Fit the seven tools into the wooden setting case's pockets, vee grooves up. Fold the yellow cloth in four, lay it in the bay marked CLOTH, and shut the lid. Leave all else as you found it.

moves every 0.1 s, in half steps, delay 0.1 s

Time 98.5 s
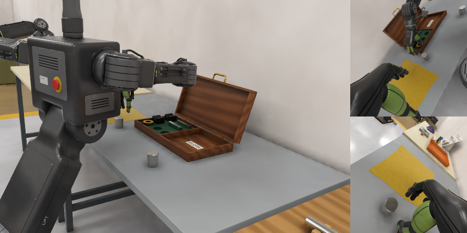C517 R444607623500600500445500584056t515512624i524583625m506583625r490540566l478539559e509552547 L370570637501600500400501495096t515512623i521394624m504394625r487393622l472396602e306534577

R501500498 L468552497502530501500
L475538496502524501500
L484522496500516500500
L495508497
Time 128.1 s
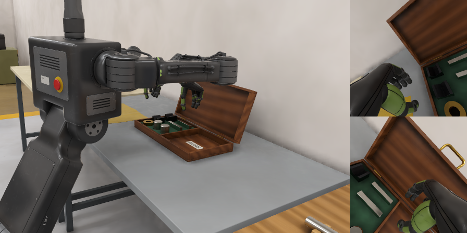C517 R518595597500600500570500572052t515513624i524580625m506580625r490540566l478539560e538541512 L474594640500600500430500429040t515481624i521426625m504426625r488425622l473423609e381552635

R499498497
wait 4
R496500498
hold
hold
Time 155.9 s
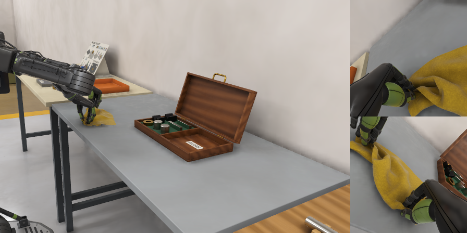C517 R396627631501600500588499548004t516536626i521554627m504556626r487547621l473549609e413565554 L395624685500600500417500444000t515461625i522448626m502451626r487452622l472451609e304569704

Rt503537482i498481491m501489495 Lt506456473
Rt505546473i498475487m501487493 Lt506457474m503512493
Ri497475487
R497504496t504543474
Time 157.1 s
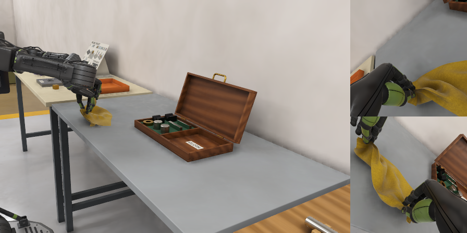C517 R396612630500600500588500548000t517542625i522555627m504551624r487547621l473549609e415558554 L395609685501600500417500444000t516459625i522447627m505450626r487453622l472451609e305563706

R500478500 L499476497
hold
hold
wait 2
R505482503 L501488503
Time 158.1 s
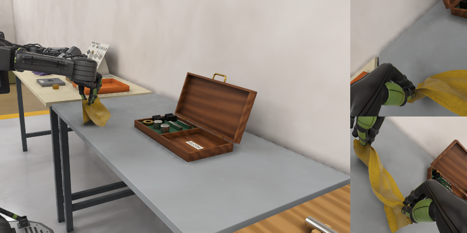C517 R399602633500600500588500548000t517542625i522555627m504551624r487547621l473549609e416552554 L396601686500600500417500444000t516459625i522447627m505450626r487453622l472451609e306559707

R538440523500498500500 L510456516
R543448526e502470501 L513458520500502500500
R550458529503498499500e500474504 L515462523
R555470534503498499500e499480511 L520466528
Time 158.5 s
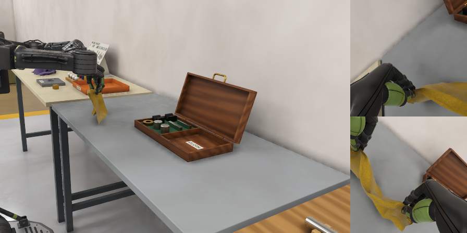C517 R408590638500600499587500549000t517542625i522555627m504551624r487547621l473549609e416545555 L398593690500600499416500446000t516459625i522447627m505450626r487453622l472451609e307554707

R556482535500498500500 L519474529
R558482536 L519470534501502498500
R560486537501498498500 L521476535
R560492537 L522484536
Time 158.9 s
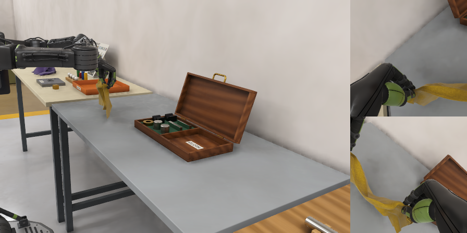C517 R420585645500600500586500551000t517542625i522555627m504551624r487547621l473549609e416542558 L403586697500600499416500446000t516459625i522447627m505450626r487453622l472451609e309551707

R560492537 L523488534
R560492537500498500500 L520490532
R556492535e490496533 L517490529
R543494526e491496527 L514492521503502499500
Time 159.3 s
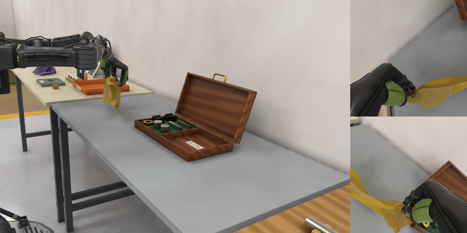C517 R434584654500600499586501552000t517542625i522555627m504551624r487547621l473549609e414542564 L408584704500600499415500447000t516459625i522447627m505450626r487453622l472451609e312550706

R530494517e494498521 L509494513
R514496507e496502512 L504496506500500500500
Re497502505 L500496500
hold
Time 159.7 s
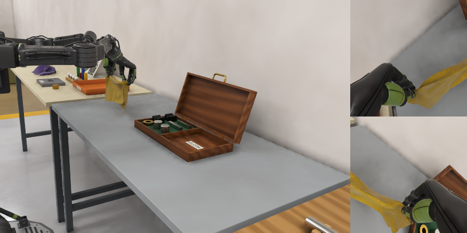C517 R442583658500600499585500552000t517542625i522555627m504551624r487547621l473549609e413541568 L411583708500600500415500447000t516459625i522447627m505450626r487453622l472451609e314549705

R497498496
hold
hold
hold
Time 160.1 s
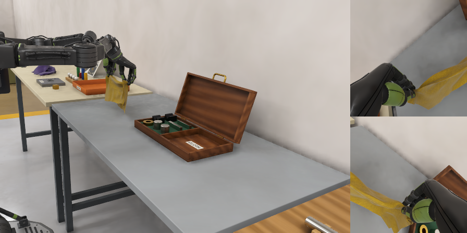C517 R441583658500600500585500552000t517542625i522555627m504551624r487547621l473549609e413541568 L410583708500600500415500447000t516459625i522447627m505450626r487453622l472451609e314549705

hold
hold
hold
hold
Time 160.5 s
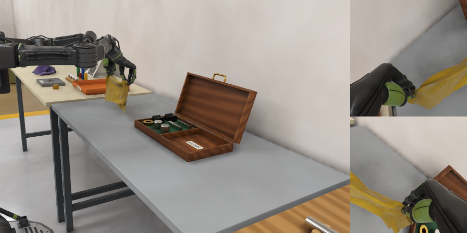C517 R441583658500600500585500552000t517542625i522555627m504551624r487547621l473549609e413541568 L411583708500600500415500447000t516459625i522447627m505450626r487453622l472451609e314549705

hold
hold
hold
hold
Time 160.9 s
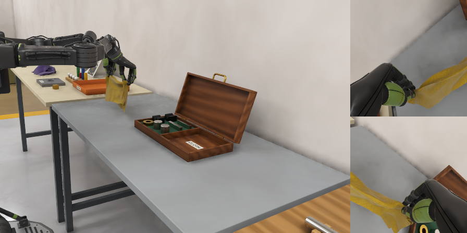C517 R441583658500600500585500552000t517542625i522555627m504551624r487547621l473549609e413541568 L410583708500600500415500447000t516459625i522447627m505450626r487453622l472451609e314549705

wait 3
R486508488503498499500 L486506488501500498500
R470518479504498497500 L470518479502500496500
R459526471503500495500 L458528472504500496500
R452530467504500493500 L451532469504500496500
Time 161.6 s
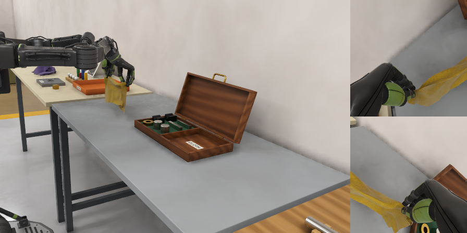C517 R439585656501600501585499553000t517542625i522555627m504551624r487547621l473549609e414542565 L408585707502600500415502447000t516459625i522447627m505450626r487453622l472451609e311550706

R450534466505500494500e508516470 L449534468503500495500e451520514
R452534467504500496500 L449534468503500495500e454518511
R452536467503500495500 L452534467503500495500e455518509
R453538465504500493500 L452536467505500494500
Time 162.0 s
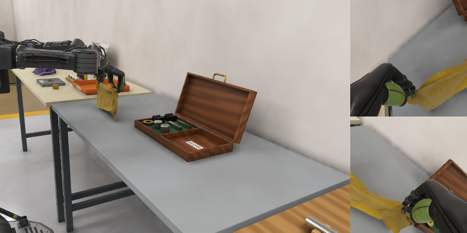C517 R428593650506600504585493552000t517542625i522555627m504551624r487547621l473549609e416546558 L397593700506600503415507448000t516459625i522447627m505450626r487453622l472451609e300555710

R453538465508500488500 L451538469508500488500
R452542467511500483500 L449542468511500483500
R452546467512500479500 L450546466514500480500
R451546469513500478500 L452548467515500478500
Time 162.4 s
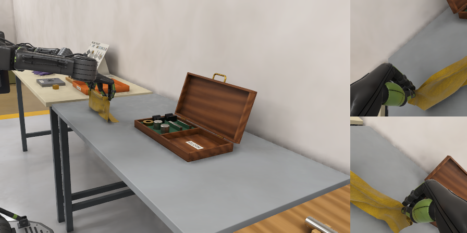C517 R418602643515598509584482552000t517542624i522555627m504551624r487547621l473549609e416552553 L387602694515598509416518448000t516459625i522447627m505450626r487453622l472451609e289560711

R454544471514500480500e493538496 L457546470512500479500
R460542473512500484500 L461542474511500483500
R463540475509500487500 L463538475509500487500
R463540475509500487500 L464540473509500487500e471524490
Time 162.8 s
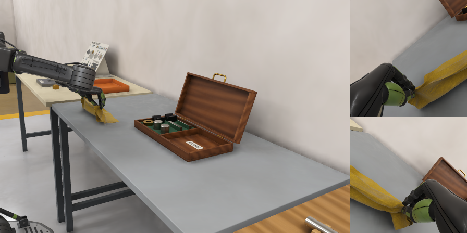C517 R409611638530594518580465549000t517542624i522555627m504551624r487547621l473549609e414561552 L378612689530594518420535451000t516459625i522447627m505450626r487453622l472451609e279568709

R463542475510500485500 L463540475509500487500
R463540475509500487500 L465538476509500487500
R469532478505500489500 L470532479508500488500
R477524484504500491500t504540476m501490495 L477524484507500490500i496528486
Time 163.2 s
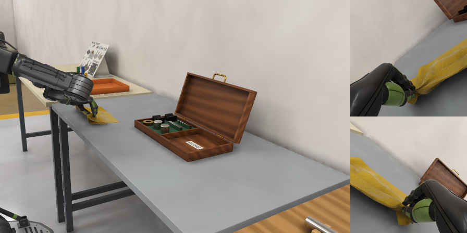C517 R401621633540588525575453546000t517542624i522555627m504551624r487547621l473549609e410573553 L370621683540588524425547454000t516459625i522446627m505450626r487453622l472451609e271576706

R488514492t502529484i498482491m501496497r500505501l498505501 L488512492t503470484i498519491m500505495r500494500l499495500
R496504496501500498500t499503496i499502499m501509500r499515501l498515501 Lt500496496i499500498m499491499r500487500l498485501
Rt498483500i498515500m501513500r500518501l499523500 Lt499515500i500487499m499485500r499480500l500479500
Rt497478501i494516499m500516501r500517500l501516499 L499498497t499520501i503484500m499485500r500485500l501483500
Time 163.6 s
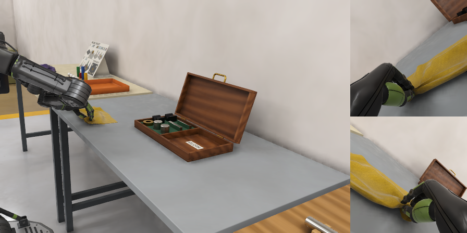C517 R399624632543587526574450545000t518545623i527555626m504553624r487552622l471555610e409575553 L367624682543586526426550455000t516457624i519444627m505448625r487448622l471446610e270577705

Rt499478502i497513499m500513501r501509499 Lt499521501i501485499m500486500r500491500
Rt499491501i498504499m500507501r501505499l501503499 Lt500509500i500494499m500493500r501495500l501496499
Rt500499500i499500500m500502500 L499498497t500501500i500500499
R499496497 L499496497
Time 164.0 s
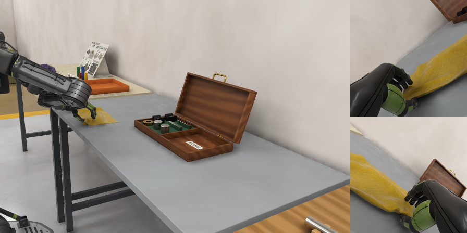C517 R399624631543587526574450545033t515522624i521571625m504570625r488569621l472571609e409575553 L367624682543587526426550455033t515478624i521429625m504430625r487432622l472429609e270577705

R496488496m500499500e504492502 L494488495
R489476490e505488503 L488476492
R484464488e505486503 L484462488
R482456487e505486503 L482454487
